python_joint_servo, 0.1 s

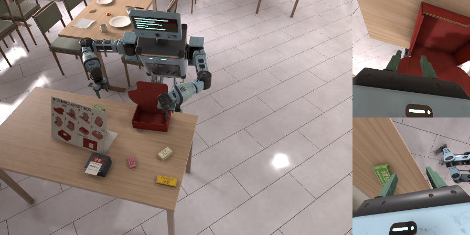R joints 115 93 -92 128 87 -86 -30, 342 -432 79, -3 0 -100, -91 42 3, 76. L joints 123 18 -93 70 114 -105 -126, 519 103 151, -43 1 -90, -2 -100 0, 50. Torso joints 371. Base. Camera 1657 312 1410, -65 -9 -76, -13 99 0
right.servo_j([2.006, 1.621, -1.614, 2.238, 1.519, -1.494, -0.522])
right.gripper.move(0.076)
left.servo_j([2.146, 0.309, -1.619, 1.216, 1.988, -1.838, -2.205])
left.gripper.move(0.050)
torso.move(0.371)
base.move(0.000, 0.000, 0.000)

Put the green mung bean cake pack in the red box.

right.servo_j([1.992, 1.669, -1.615, 2.241, 1.502, -1.473, -0.476])
left.servo_j([2.146, 0.309, -1.620, 1.214, 1.988, -1.839, -2.207])
